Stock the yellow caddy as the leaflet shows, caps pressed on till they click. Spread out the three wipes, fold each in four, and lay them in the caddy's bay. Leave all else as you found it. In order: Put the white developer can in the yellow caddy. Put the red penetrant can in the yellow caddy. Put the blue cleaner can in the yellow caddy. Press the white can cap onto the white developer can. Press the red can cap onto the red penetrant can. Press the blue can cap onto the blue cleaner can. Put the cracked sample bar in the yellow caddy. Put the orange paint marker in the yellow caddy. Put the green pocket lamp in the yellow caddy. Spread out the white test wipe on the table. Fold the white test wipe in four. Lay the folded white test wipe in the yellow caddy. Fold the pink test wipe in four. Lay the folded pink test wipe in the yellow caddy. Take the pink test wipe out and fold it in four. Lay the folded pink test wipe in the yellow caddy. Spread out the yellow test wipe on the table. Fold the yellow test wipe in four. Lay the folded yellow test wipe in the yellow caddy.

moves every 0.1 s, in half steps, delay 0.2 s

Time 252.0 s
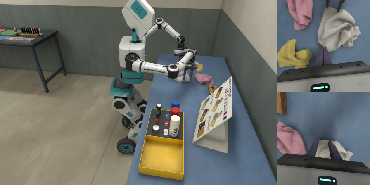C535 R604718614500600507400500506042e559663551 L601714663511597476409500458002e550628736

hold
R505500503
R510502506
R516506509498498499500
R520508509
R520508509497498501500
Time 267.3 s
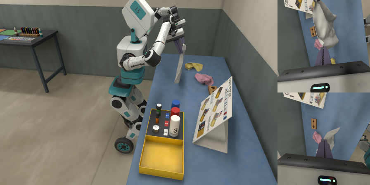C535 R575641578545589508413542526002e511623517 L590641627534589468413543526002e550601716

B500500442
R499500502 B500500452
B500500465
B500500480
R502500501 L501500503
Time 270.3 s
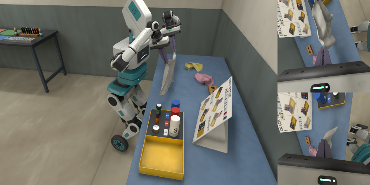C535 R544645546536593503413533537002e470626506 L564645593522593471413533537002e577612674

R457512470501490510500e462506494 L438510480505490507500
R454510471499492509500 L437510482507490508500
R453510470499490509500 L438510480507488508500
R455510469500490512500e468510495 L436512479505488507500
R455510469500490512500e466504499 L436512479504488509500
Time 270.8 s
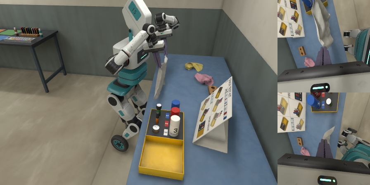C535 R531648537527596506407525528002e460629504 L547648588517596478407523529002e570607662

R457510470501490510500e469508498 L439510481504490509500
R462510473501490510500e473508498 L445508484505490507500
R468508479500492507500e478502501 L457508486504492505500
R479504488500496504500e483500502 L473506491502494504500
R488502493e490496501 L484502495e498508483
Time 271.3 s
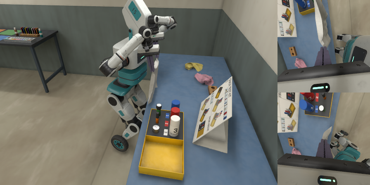C535 R520651529518598510403515519002e452631504 L530651582513598485403516520002e562605652

R496500495499500502500
hold
hold
L500500500
hold
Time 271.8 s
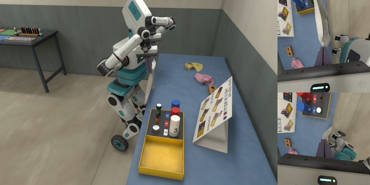C535 R518651528516598509403514518002e450631504 L528651581512598485403515518002e562606650

hold
R502500501
hold
hold
hold
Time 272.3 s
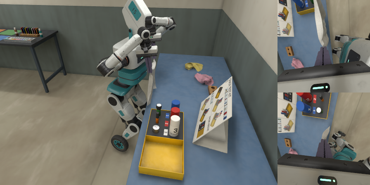C535 R518651528516598509403514518002e450631504 L528651581512598485403515518002e562606650

hold
hold
hold
hold
hold
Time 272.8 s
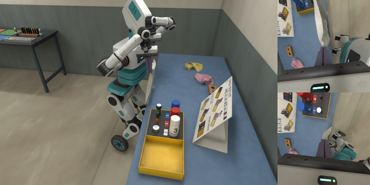C535 R518651528516598509403514518002e450631504 L528651581512598485403515518002e562606650

hold
hold
hold
hold
hold
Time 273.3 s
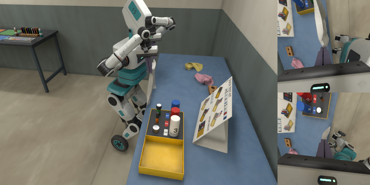C535 R518651528516598509403514518002e450631504 L528651581512598485403515518002e562606650

hold
hold
hold
hold
hold
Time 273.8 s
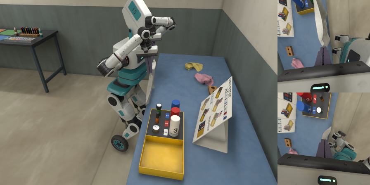C535 R518651528516598509403514518002e450631504 L528651581512598485403515518002e562606650

hold
hold
hold
hold
hold
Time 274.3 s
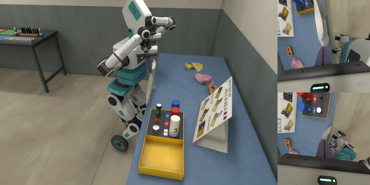C535 R518651528516598509403514518002e450631504 L528651581512598485403515518002e562606650

hold
hold
hold
hold
hold
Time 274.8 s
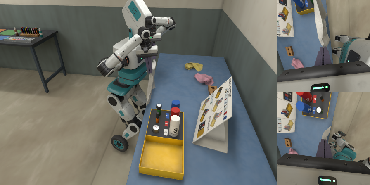C535 R518651528516598509403514518002e450631504 L528651581512598485403515518002e562606650

R503506499 L503506499
R505514499 L505514499
R511524497 L511522497
R515530497 L515530497
R518536497 L518536497
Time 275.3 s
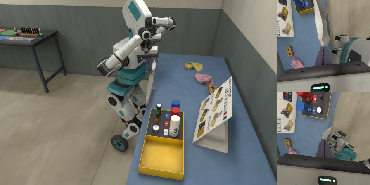C535 R519653528516598509403514518002e450632503 L528653581512598485403515518002e563607650

R519538495 L520538498
R520538498 L520538498
R523538497 L521538496
R525538496 L526538495501500503500
R529540494499498502500 L531540495
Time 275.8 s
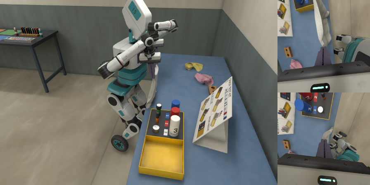C535 R524663527516598509403514518002e452635502 L534663580512598486403515518002e569612650

R534540494 L534540494
R536538493e519500499 L535538492
R535536492502500501500e521498500 L536536493501500503500
R535536492 L536536493
R536538493499502502500 L536538493
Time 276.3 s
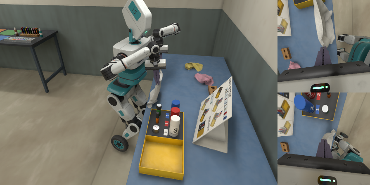C535 R533674525514599509402512517002e457636502 L542674579510598486403513518002e575619652

R536538493 L536538493500498500500
R539538493499500502500 L538538494502498501500
R539540493 L539538493501500503500
R538540494 L539540493
R536538493500500500500 L536538493
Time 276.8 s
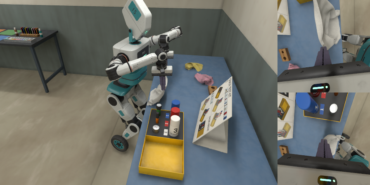C535 R543685523512599509402510518002e465638501 L553685577509599487402511517002e579626653

R536536493501500503500 L536538493502500501500
R536538493 L536538493501500503500
R537540492 L539538493
R537538492499500502500 L539538493499500502500
R536538493e537504508 L536538493
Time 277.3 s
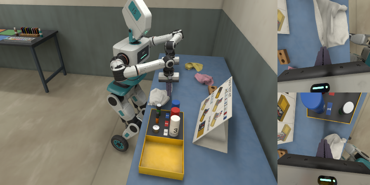C535 R553696522510599510402508518002e474640502 L563696575507599488402509518002e583634655

R536540493e534502508 L536538493502500501500
R536538493500500500500e534508508 L536538493
R536536493499500502500 L536538493499500502500
R536538493 L536538493499500502500
R538536494 L536536493501500503500
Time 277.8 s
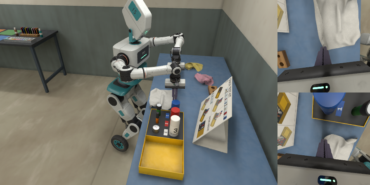C535 R564706520508599510402506517002e485642505 L573706573505599488402507518002e585641655

R536536493499500502500 L536536493
R535532492 L536532493
R535524492501500503500 L534524494501498503500
R532518493501500503500 L529518494
R529514494501500503500 L529514494500500504500
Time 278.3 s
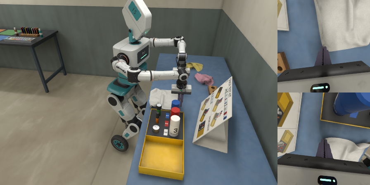C535 R574716518506599509402504517002e496647509 L583716571503599489402505518002e586647654

R528512496500502504500 L529512494
R525510496 L525510496501500503500
R523508497499500502500 L523508497501500503500
R516504496 L516504496
R510502499499500502500 L509502496
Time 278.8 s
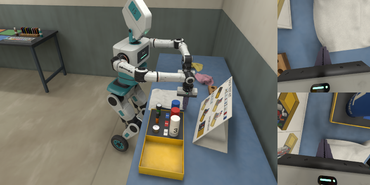C535 R581719517503599510402501518002e505649515 L591719570499599490402501518002e586650652

L503502499500500500500
R500502500
hold
hold
R503500499 L503500499
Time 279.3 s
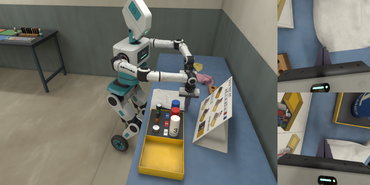C535 R583720516502600510402500518002e507650516 L593720570499599490402501518002e586651651

R506500497 L507502500
R511502497 L512504500502500501500
R516504496 L516504500
R520506493 L519504499
R520506493497500501500 L521504500501500498500
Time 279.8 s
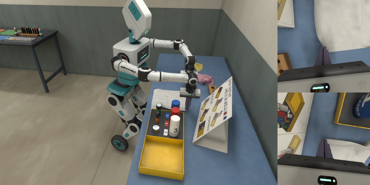C535 R585720515502599510402500518002e510651518 L595720570498600490402500518002e585651650

R519504495 L521504500
R515504495 L517504498
R510502494498500499500 L513502498
R506502497 L507502500
hold
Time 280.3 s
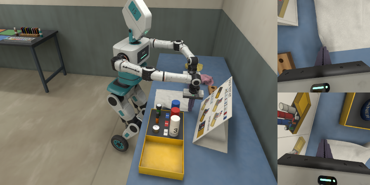C535 R590722514501600509402500518002e515652524 L600722569499600491402500518002e585652649

R502500501 L502500501502500501500
hold
hold
R500500500500500500533 L498500499
hold
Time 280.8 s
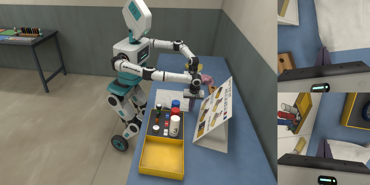C535 R590722514502600508402500518002e516652524 L600722570498600492402500518002e584652648

hold
hold
hold
hold
hold
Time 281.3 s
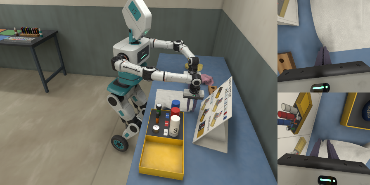C535 R590722514502600508402500518035e516652524 L600722569498600492402500518002e584652648

hold
R500494500
R500486500
R500474500
R499468502
R495464504500504500500
R492466507500508500500
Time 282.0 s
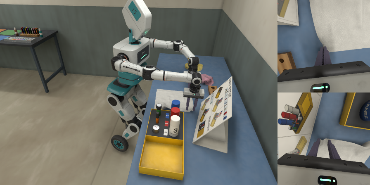C535 R590718514502600508402500518035e516650524 L600722569498600492402500518002e584652648

R483472513500514500500
R475476523500522500500
R469480529499528502500
R466480531499532502500
R465482533502532501500
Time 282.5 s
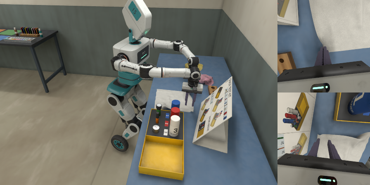C535 R586710518503600507405501531035e508644518 L600722569498600491402500518002e584652648

R463484532502532501500e464476479
R466484531502532501500
R466484531499530502500
R469486529499528502500
R474486524502524501500
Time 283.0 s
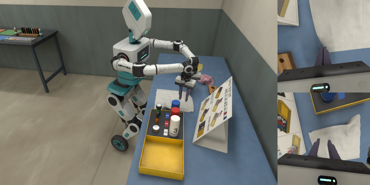C535 R576705526505600506419500559035e498638512 L600722569498600491402500518002e584652648

R482490515502516501500
R490494508502508501500
R495500504
hold
R500500500500500500500
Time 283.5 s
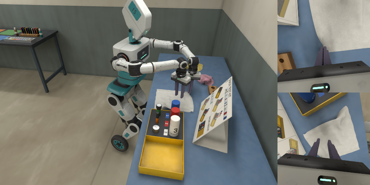C535 R571702531505600505429500571035e494637511 L600722569498600491402500518002e584652648

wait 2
R495500501500496500500
R489500503500488500503
R482500503500480500500
R476500505499474502505
R472500504499470502500
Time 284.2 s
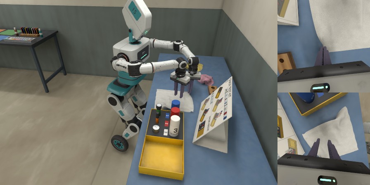C535 R569702531505600505425500566035e493637510 L600722569498600491402500518002e584652648

R469500505500466500500
R469500505500466500500
R469500505499466502503
R468500507499466502500
R468500507500466500500
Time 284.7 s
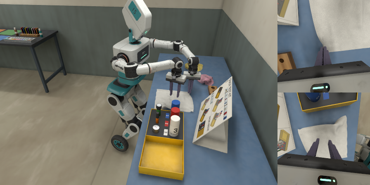C535 R561702533503600506409500541043e487638507 L600722569498600491402500518002e584652648

R469500505500466500500
R469500505499466502505
R469500505499466502500e482500494
R469500505500466500500e480496495
R470502503500468500500
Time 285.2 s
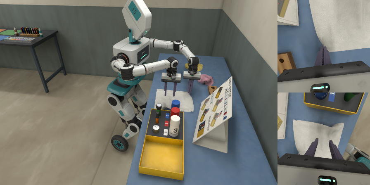C535 R553702534501600505400500509048e481639504 L600722569498600491402500518002e584652648

R473502503498468499506
R477504500497468498500
R479508497495468497504
R481510493493468496500
R483510493492470493504
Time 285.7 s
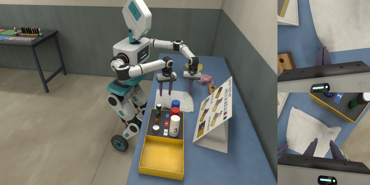C535 R545703535501600503403502477058e475640502 L600722569498600491402500518002e584652648

R485510494492470490500
R483510493492468490504
R483512493491468492500
R486512492491470492504
R485512494491470492500
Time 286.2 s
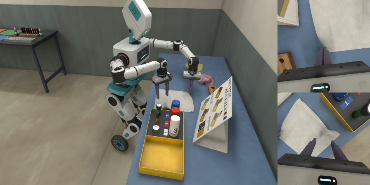C535 R540706533509600497414506449066e467643500 L600722569498600491402500518002e584652648

R483510493492468493504
R483510493492468493500
R485512494492468490504
R485512494492470490500
R485510494491470492504
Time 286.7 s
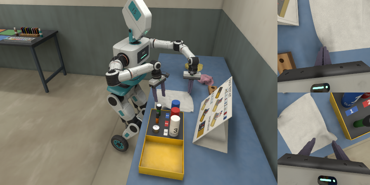C535 R536709531518598493434507425078e457647499 L600722569498600491402500518002e584652648

R484510495491468492500
R484510495491468492504
R483510493491470492500
R485510494493470492504
R487510495493472492500
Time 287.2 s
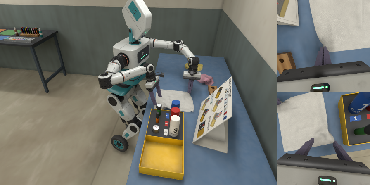C535 R532712529529595491460504408086e445652500 L600722569498600491402500518002e584652648

R487508495492476493500
R489506498495482497500
R496504500498490499500
hold
R500500500500500500500
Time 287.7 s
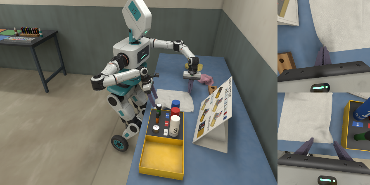C535 R529714528537593493482500402090e436655502 L600722569498600491402500518002e584652648

hold
hold
L500500500500500500533
hold
hold
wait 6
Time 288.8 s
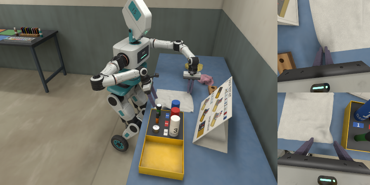C535 R529714528537593493482500402090e436655502 L600722569498600491402500518021e584652648

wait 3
R499500497500504500500 L500494500
R500500496502510501495 L500486500
R500500496505518503500 L500476500
R499500495507526504490 L497468501
R500500493507530504500 L492466502
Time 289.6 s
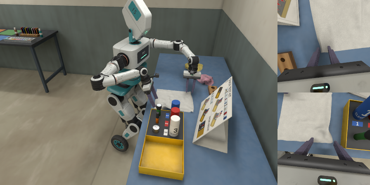C535 R529714528535593492475501403090e437655501 L600719569499600491402500518035e584651648

R500500493508530507496e519486495 L484468504
R500500493508530507500 L469478505
R500498493509532505496 L455488511
R500500493509532505500 L446494513
R501500494506532506496 L439498513503500499500e502482513
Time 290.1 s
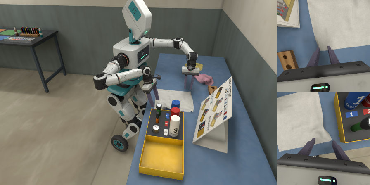C535 R529714525528596490447506415072e442652500 L594712571499600491402500518035e585647651

R499500495506532506500 L437500512
R500500493509530505495 L436500514
R500500493509530505500 L436500514
R500500496509532505496 L436500514
R499500495508532507500 L437500512502500501500
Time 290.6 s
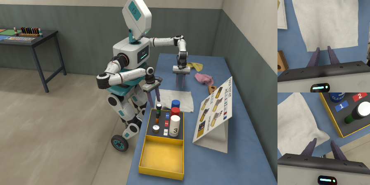C535 R529714524519598490424509435063e447651500 L576711574500600492402501517035e586643654

R500500493506532506496 L437498512
R501500494507532504500 L436498514
R500500496509532505496 L436500514502500501500
R499498495509530505500 L436500514
R499498495507530504495e509492501 L437500512
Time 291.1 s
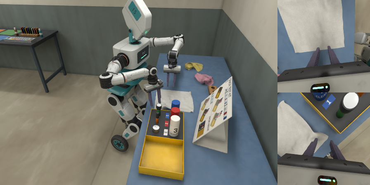C535 R529714522511599493408508463051e451650499 L559711578500600493402501517035e585641653

R500500496506532506500 L439500513502500501500
R500500496508532507496 L439500513
R500500496509530505500 L445502512502502501500
R500498496507530504496 L453506509
R500500496507530504500 L468514507
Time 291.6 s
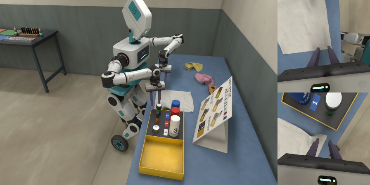C535 R529714521505600498400505492042e454649499 L542711582500600494402501518035e582639649

R500502496509530505500 L484518504
R500506496507524504500 L493522500
R501510498502516504500 L497524501
R500516500502508501500 L500524500
R500520500500502500497 L500520500
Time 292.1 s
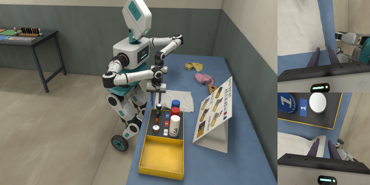C535 R529715520501600503401500517038e456649499 L537716583499600495402500518035e582641647

R498520499500500500497 L500514500
R501516498500500500497 L502508501
R500510500500500500497
R500506500
hold
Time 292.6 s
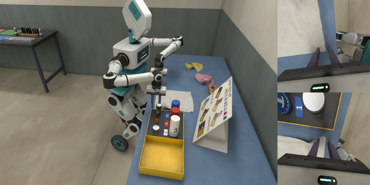C535 R529719520500600503402500518035e456650499 L538720583499600495402500518035e582643647

hold
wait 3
R500504500 L500504500
R500506500 L500506500
R499510502 L500510500
R501512503e500496500 L500512500
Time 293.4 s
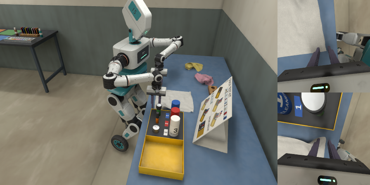C535 R529720520500600503402500518035e456651499 L538720583499600495402500518035e582643647

R502514501 L500512500
R500512500 L500512500
R500510500 L500510500
L501506498
R500504500
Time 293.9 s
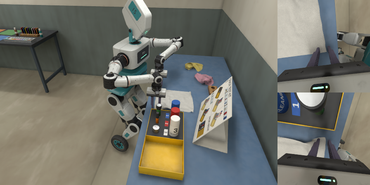C535 R529723520500600503402500518035e456651499 L538723583499600495402500518035e582644646

L500504500
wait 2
R500504500500500500495 L500504500500500500494
hold
R500504500502500501500
L501504498
hold
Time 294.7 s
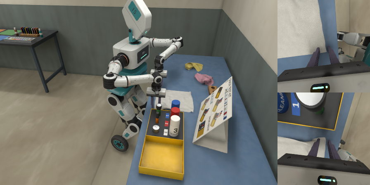C535 R529723520501600503402501518035e456651499 L538723583500600494402501518035e582644646

hold
R499504502502500501495 L500504500502500501494
hold
hold
hold
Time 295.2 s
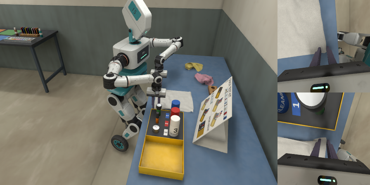C535 R529723520501600503402500518025e456651499 L538723582500600495402501518023e582644646

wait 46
R498504499499500502493 L500504500499498502495
hold
R499504502 L498504499
R499504502502500501504
hold
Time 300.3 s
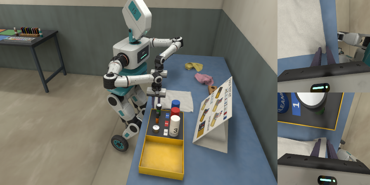C535 R529723520501600503402500518025e456651499 L538723582500600495402500517019e582644646

hold
R498504499500500500494 L500504500500500500494
hold
R499504502
hold
